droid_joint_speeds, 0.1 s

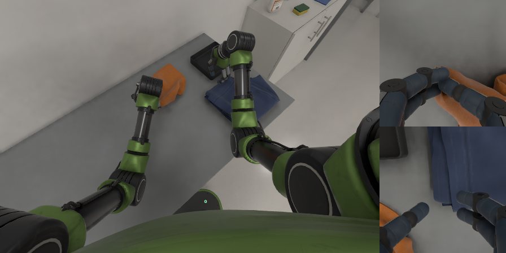R joints 7 25 95 24 -88 147, 647 -244 142, 0 0 -100, -84 -54 0, 32, tips 0 -25 145, 12 24 147, -12 24 146. L joints -21 15 97 -21 -76 -149, 593 66 68, 3 0 -100, 98 19 3, 0, tips 0 4 140, 12 -1 142, -12 -8 145. Torso joints 608. Base. Camera 96 -12 792, 43 -8 -90, -18 -98 0

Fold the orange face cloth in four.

[0.00, 0.00, 0.00, 0.00, 0.00, 0.00, 0.74, 0.000, 0.000, 0.000, 0.000, 0.000, 0.000, 0.000, 0.000, 0.000, 0.08, -0.17, 0.21, -0.03, -0.05, 0.05, 1.00, 0.000, 0.000, 0.000, 0.000, 0.000, 0.000, 0.000, 0.000, 0.000, 0.000, 0.000, 0.000, 0.00]
